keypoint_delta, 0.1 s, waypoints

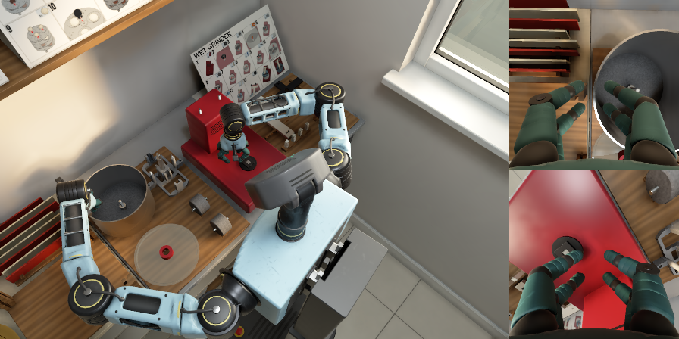R -65 1166 769, -3 100 4, -99 -2 -15, 27, tips 19 -23 131, 19 21 131, -19 21 131, -19 -22 131. L -524 1135 543, -25 94 23, 69 0 72, 26, tips 19 21 131, 19 -21 131, -19 -21 131, -19 21 131. Base. Camera 1311, 1 85 52, 100 -1 0

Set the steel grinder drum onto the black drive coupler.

R387462459479499535478495507t500501500i500501500m500500500r500500500 L499500500505501503499501497t500499500i500500500m500500500r500500500 B501500500
